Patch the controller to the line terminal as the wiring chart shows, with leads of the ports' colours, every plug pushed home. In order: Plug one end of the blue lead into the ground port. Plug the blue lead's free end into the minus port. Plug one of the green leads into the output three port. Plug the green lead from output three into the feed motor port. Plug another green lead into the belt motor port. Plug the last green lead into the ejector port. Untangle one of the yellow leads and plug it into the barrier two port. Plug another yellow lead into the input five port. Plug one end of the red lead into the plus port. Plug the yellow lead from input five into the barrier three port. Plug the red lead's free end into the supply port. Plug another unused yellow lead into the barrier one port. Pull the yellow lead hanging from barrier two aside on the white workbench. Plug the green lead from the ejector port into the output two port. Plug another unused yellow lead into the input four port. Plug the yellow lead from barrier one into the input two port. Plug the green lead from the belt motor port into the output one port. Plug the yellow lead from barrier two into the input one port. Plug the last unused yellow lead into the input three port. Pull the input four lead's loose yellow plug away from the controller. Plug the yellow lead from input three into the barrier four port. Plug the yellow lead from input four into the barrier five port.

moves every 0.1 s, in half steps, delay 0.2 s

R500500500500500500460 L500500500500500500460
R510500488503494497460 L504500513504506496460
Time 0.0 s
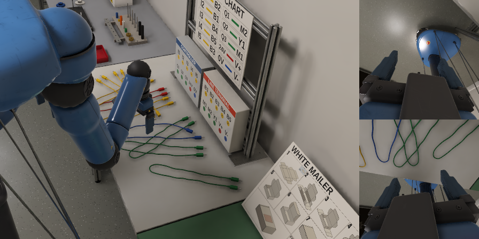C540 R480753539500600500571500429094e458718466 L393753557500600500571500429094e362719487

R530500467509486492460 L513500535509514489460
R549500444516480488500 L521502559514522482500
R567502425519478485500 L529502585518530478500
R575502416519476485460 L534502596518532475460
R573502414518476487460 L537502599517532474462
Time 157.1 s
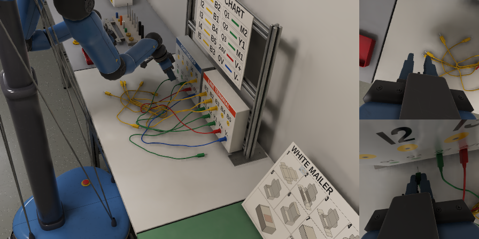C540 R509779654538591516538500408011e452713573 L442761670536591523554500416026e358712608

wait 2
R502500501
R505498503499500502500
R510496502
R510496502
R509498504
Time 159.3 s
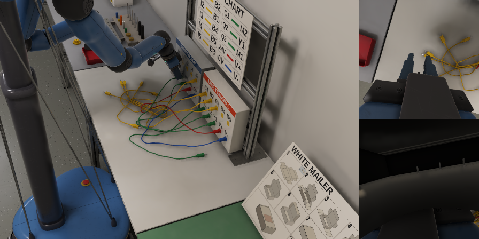C540 R516779656537592515538500408011e458708579 L442761670536590523554500416026e358712608

hold
R507498503
R500498500
R498498499
hold
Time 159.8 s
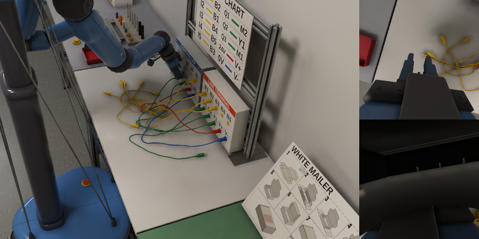C540 R516779656537592515538500408011e458709579 L442761670536591523554500416026e358712608

hold
R500498500500500500515
hold
hold
hold
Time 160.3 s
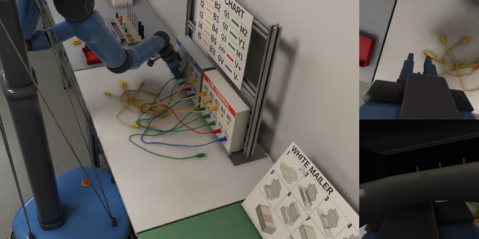C540 R516779656537592515538500408011e457709578 L443761670536591523554500416026e358712608

R495498496 L503502499500498500500
R481484484 L518508495500484500500
R469470468501496498500 L538516489500470500500
R468464445501492498500 L559526483500460500500
R475460426501490498500 L575534478500454500500
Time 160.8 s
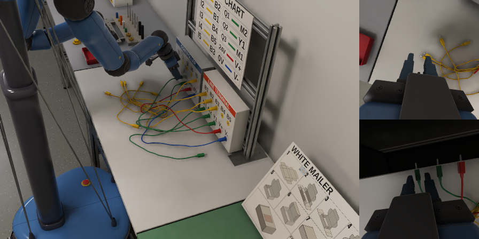C540 R513776654537591516539500408026e456711576 L445763669533591526561500421026e357713611

R482462410501488498500 L585542474500448500500
R491464396501488498500 L591550472500444500500
R499466389499488497500 L576550474500448500500
R502470388499486497500 L549544481500460500500
R504474387501486498500 L522528490498476499500
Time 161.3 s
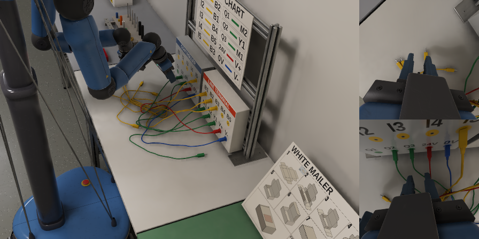C540 R508765631537590521548500412026e445721553 L467775663518590539590501457026e374721632

R507474386501488498500 L504510497
R510476385499488497500
R511480386499488497500
R516482386501488498500 L502500501
R518484387501488498500
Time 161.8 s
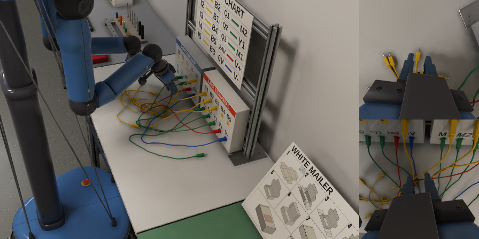C540 R509758599536590526559500420026e432723533 L472780661512591541596500471026e385723634

R520486386501488498500
R520488386501488498500
R519490385500486496500
R521492384500486496500
R523496385501488498500
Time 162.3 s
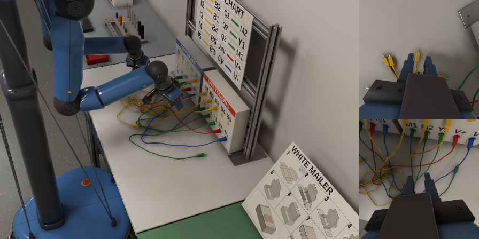C540 R514754568533588533569501428026e420722531 L472780661512591540596500471026e385723634

R525498386501486498500
R525504386501484498500
R525512386501484498500
R520520406501486498500
R513528435500488500500
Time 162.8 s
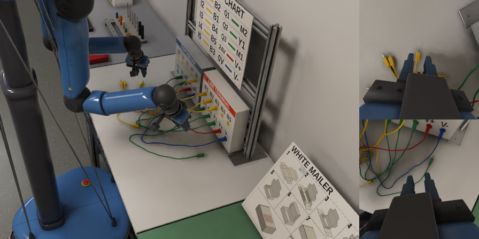C540 R520754537530587539579500438026e427723537 L472780661512591540596500471026e385723634

R508524464498492499500
R502510486498496499500
hold
R500500500
L500500500500498500494
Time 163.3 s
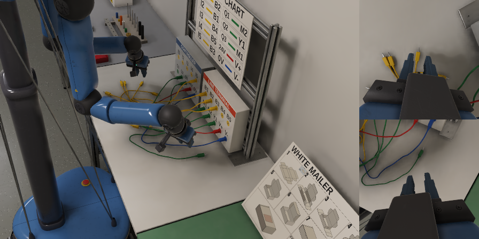C540 R523759525528586542584500445026e436723534 L472780661512591540596500471026e385723634

L500520500
L500552500
L500560500
L500548500
L500530500
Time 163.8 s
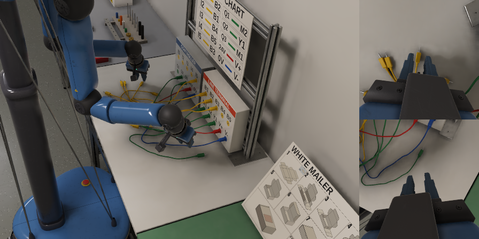C540 R523759525528586542584500445026e436723534 L472787661511591541596501472024e386723634

L500516500
L500508500
hold
hold
L500500500500500500480
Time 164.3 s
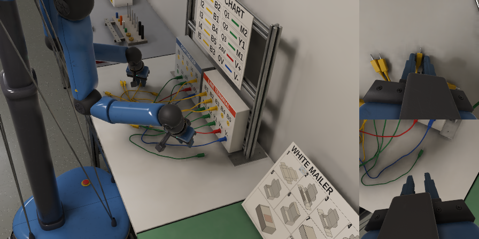C540 R523759525528586542584500445026e436723534 L472794661512591541596500472020e387723634

hold
hold
hold
hold
hold
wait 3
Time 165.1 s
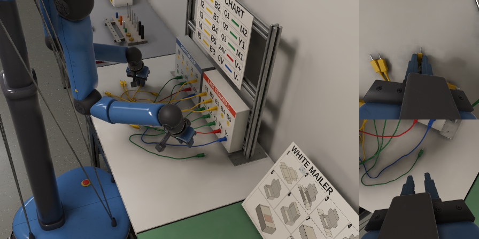C540 R523759525528586542584500445026e436723534 L472794661512591541596500472011e387723634

hold
hold
hold
L505472494500506500500
L514442484500514500500
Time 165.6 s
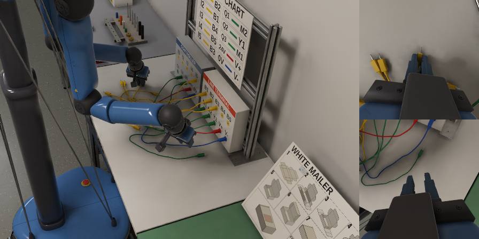C540 R523759525528586542584500445026e436723534 L472794661512591541596500472011e387723634

L535422468500526500500
L554414450500538500500
L571418438500544500500
L580430434499546502500
L587438432499548502500
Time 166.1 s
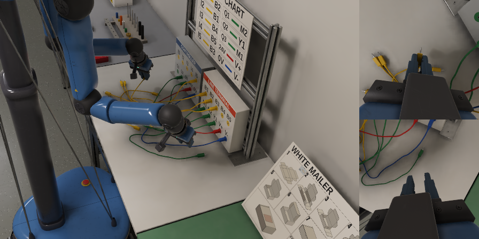C540 R523759525528586542584500445026e436723534 L479778654520591538589500454011e388723635

L592446431498548499500
L597456435498550499500
L600466443499550502500
L585482465499540502500
L564496486498528499500
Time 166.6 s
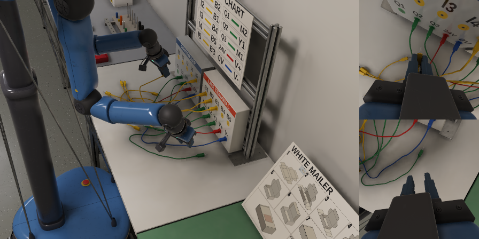C540 R523759525528587542584500445026e436723534 L504761635534591525558501419011e406722633

L534502498499514497500
L511500501
hold
hold
hold
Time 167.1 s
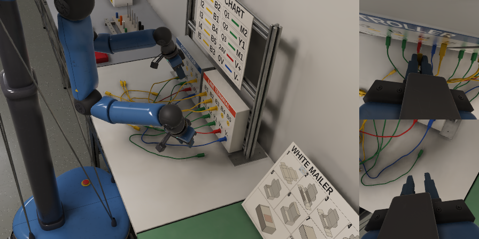C540 R523759525528587542584500445026e436723534 L519759631538591516538501408011e418720631

hold
L502498501
L505496504
L506496505
L509498504
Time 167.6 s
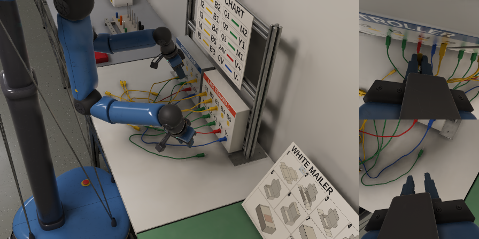C540 R523759525528586542584500445026e436723534 L519759630538591516539500408011e418720631

L509498504
L509498504
L511500505
L511500505
L512498503
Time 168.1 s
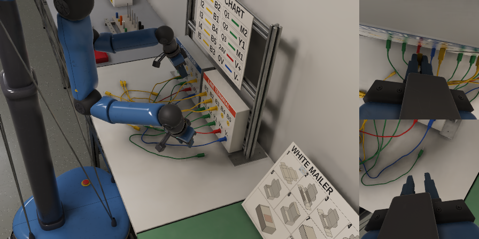C540 R523759525528586542584500445026e436723534 L521759632538591516539500408011e420719631

L510500502
L511498505500500500500
L513498506
L514498507
L514498507
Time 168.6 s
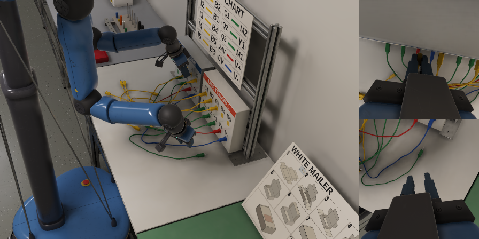C540 R523759525528586542584500445026e436723534 L524759633537591516539500408011e423718631

L516498508
L518498508
L520498509
hold
hold
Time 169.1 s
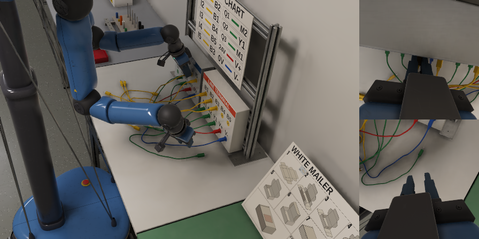C540 R522759525528586542584500445026e436723534 L526759633537592516538500408011e426717632

L507498503
L500498500
L498498499
hold
hold
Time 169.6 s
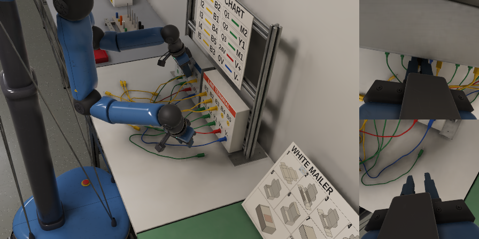C540 R523759525528586542584500445026e436723534 L526759633537591516539500408011e425717632

L499498502501500498515
hold
L498498499500500500500
hold
hold
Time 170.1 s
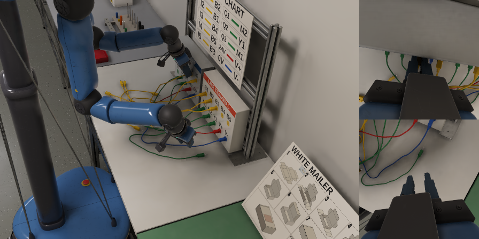C540 R523759525528586542584500445026e436723534 L526759633538591516538500408011e425718632

hold
L496498500500502500500
L480484500500508500500
L459474498500518500500
L430492507500536500500
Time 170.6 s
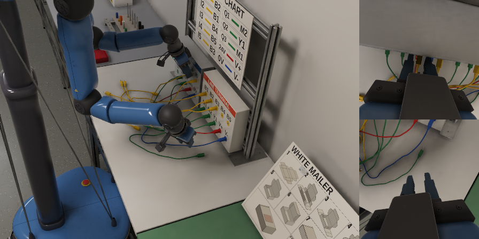C540 R523759525528586542584500445026e436723534 L525758633538591516538500407026e424718632

L409520519500548500500
L406546527501552498500
L414562528499552497500
L423572528498552499500
L432576528500550500500
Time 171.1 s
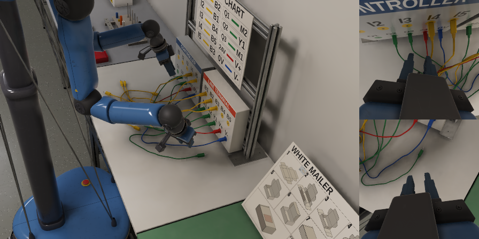C540 R523759525528586542584500445026e436723534 L506761637542591502504501400026e403723635

L449568520502540501500
L469550510501528498500
L487526505501516498500
L495508502
hold
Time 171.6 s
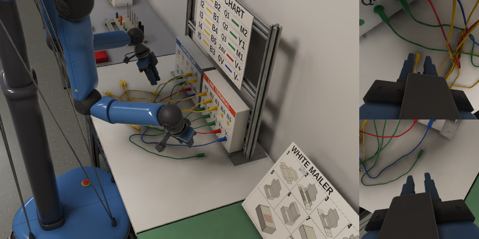C540 R523759525528586542584500445026e436723534 L490779643540590484463500407026e388723633

hold
L500532500499500502494
L500562500
L500560500
L500540500
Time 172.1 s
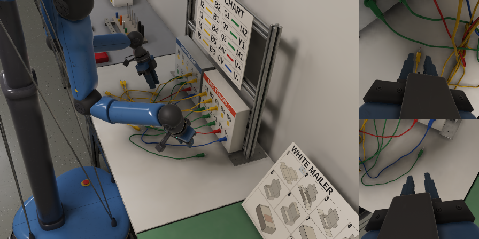C540 R523759525528586542584500445026e436723534 L489785643539591483461500408024e389723634

L500524500
L500512500
L498506499
hold
L500500500
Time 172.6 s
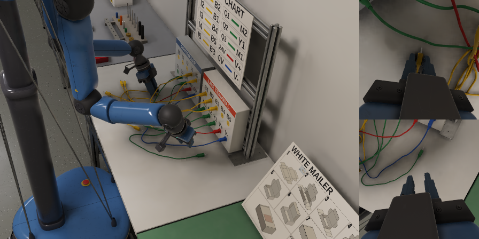C540 R523759525528586542584500445026e436723534 L489794643539591483461500408020e390723634

L500498500500502500480
hold
hold
L500500500
hold
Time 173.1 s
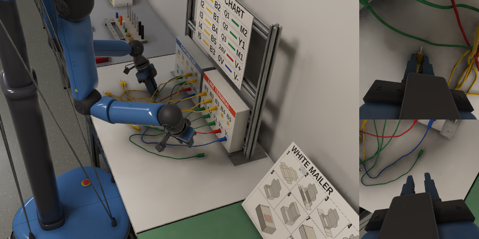C540 R523759525528586542584500445026e436723534 L489794643539591483460500408012e390723634

hold
hold
hold
L502474501500494500500
L505442503500486500500
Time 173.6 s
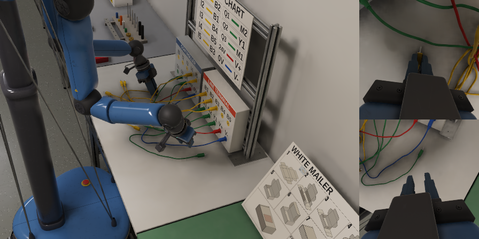C540 R523759525528586542584500445026e436723534 L489794643539591483460500408011e390723634

L512416508502474501500
L518402513502460501500
L530400516499448502500
L540410523499440502500
L551428528501438503500
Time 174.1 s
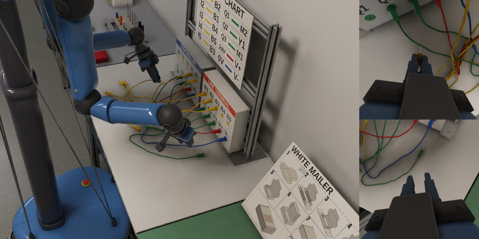C540 R523759525528586542584500445026e436723534 L492774645541591494485500401011e389723634

L559446530501442503500
L557472529499456502500
L549492523499470502500
L527500513500484500500
hold
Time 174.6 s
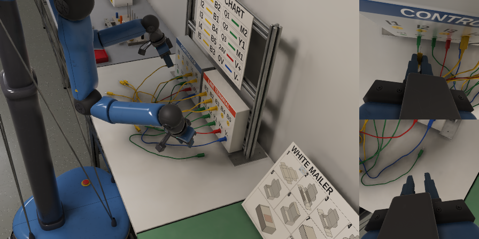C540 R523759525528587542584500445026e436723534 L507759652537592514534500406011e405723636

L497498501
hold
L500500500
hold
hold
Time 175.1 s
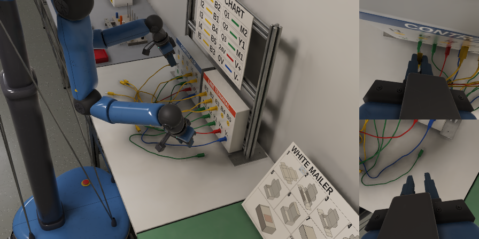C540 R523759525528586542584500445026e436723534 L509759654537592516539500408011e409722636

L504496502
L507494503
L509496504
L511500505
L511500505
